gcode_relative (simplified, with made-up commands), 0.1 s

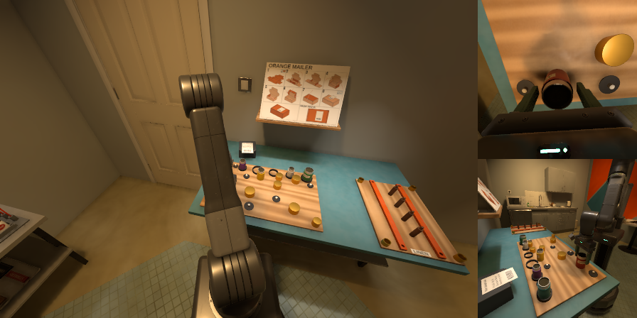R 502 42 822, 0 0 -100, -28 -96 0, 76. Base. Camera -83 -3 1540, 76 -3 -65, -4 -100 0

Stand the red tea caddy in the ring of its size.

G91 G1 X-0.2 Y0.9 Z-0.8
